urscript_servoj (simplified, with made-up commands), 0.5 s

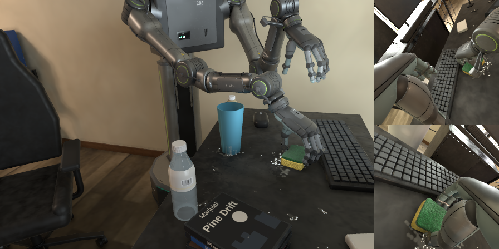R joints 56 -7 43 6 -58 -10, 844 15 21, 3 -5 -100, 88 47 1, 55, tips 18 18 149, 25 91 149, 5 90 149, -15 87 145, -33 88 130. L joints 46 -1 108 -5 -115 11, 695 139 232, 0 0 -100, -100 0 0, 114, tips 18 13 147, 25 -124 148, 5 -124 149, -15 -125 145, -33 -123 122. Torso joints 686. Camera 1368 -561 471, -85 34 -41, 40 91 -8
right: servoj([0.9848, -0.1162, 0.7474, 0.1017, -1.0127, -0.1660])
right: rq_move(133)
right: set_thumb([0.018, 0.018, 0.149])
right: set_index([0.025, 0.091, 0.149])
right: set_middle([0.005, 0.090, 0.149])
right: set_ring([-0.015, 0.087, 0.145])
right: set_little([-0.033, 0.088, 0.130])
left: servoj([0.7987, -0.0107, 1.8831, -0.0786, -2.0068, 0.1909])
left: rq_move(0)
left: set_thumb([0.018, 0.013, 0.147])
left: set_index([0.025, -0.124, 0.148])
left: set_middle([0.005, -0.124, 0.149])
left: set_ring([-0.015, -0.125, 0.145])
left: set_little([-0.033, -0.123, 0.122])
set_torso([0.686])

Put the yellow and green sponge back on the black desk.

right: servoj([0.8351, -0.1651, 1.0295, 0.0523, -1.1616, -0.2059])
right: rq_move(166)
right: set_thumb([0.018, 0.023, 0.148])
right: set_index([0.025, 0.090, 0.149])
right: set_ring([-0.015, 0.085, 0.145])
